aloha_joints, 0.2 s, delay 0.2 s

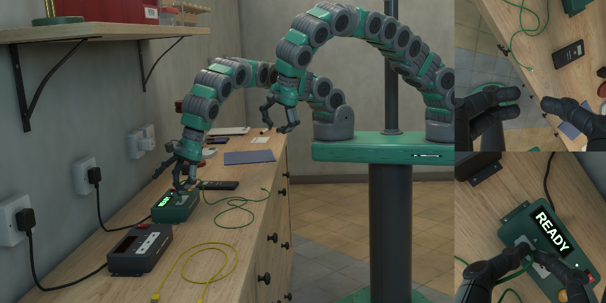R joints 37 24 -16 2 -6 27 104, 855 -469 882, 23 -27 -94, -34 -92 19, 43, tips 0 -9 144, 12 96 134, -12 7 145. L joints -45 18 10 7 10 32 104, 614 -257 1008, -13 -33 -93, -25 -90 36, 22, tips 0 20 130, 12 -19 130, -12 -19 131. Camera 1986 240 1279, -88 -42 -22, -42 91 -8
[-0.788, 0.313, 0.166, 0.117, 0.169, 0.552, 1.824, 0.17, 0.000, 0.020, 0.130, 0.012, -0.019, 0.130, -0.012, -0.019, 0.131, 0.642, 0.424, -0.279, 0.040, -0.102, 0.469, 1.817, 0.34, 0.000, -0.009, 0.144, 0.012, 0.096, 0.134, -0.012, 0.007, 0.145]

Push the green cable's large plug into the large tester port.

[-0.788, 0.314, 0.166, 0.116, 0.169, 0.553, 1.824, 0.17, 0.000, 0.021, 0.129, 0.012, -0.019, 0.130, -0.012, -0.018, 0.130, 0.640, 0.427, -0.278, 0.042, -0.107, 0.466, 1.819, 0.22, 0.000, -0.004, 0.145, 0.012, 0.096, 0.134, -0.012, 0.005, 0.145]
